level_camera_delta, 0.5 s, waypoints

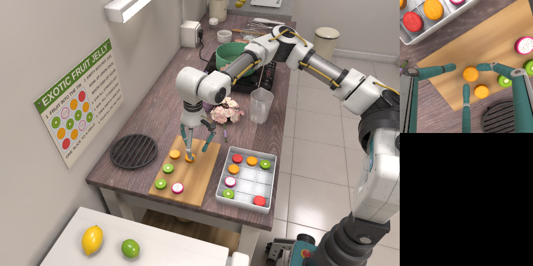R -21 748 685, 1 100 0, -97 1 -24, 48, tips 0 -31 200, 26 15 199, -26 15 200. Base. Camera 808, 0 69 72, 100 0 0

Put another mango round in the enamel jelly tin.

R481512502500500501501i500500500m500500500 B500500500
